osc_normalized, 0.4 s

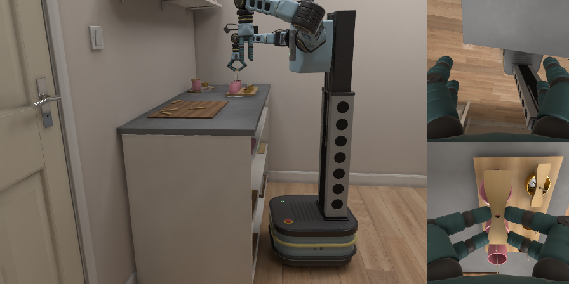R 384 -630 953, 0 0 -100, -99 14 0, 10, tips 19 -13 109, 19 13 109, -19 17 109, -19 -18 109. L 349 289 1095, 0 0 -100, 0 -100 0, 112, tips 19 66 131, 19 -66 131, -19 -66 131, -19 66 131. Base. Camera 393 1845 1171, 7 -96 -27, -100 -6 -4

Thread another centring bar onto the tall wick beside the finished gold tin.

[0.008, -0.005, -0.164, 0.000, 0.000, 0.000, 1.00, 0.000, 0.000, 0.000, 0.000, 0.000, 0.000, 0.000, 0.000, 0.000, 0.000, 0.000, 0.000, 0.000, 0.000, 0.000, 0.000, 0.000, 0.000, -1.00, 0.000, 0.000, 0.000, 0.000, 0.000, 0.000, 0.000, 0.000, 0.000, 0.000, 0.000, 0.000, 0.000, 0.000, 0.000]
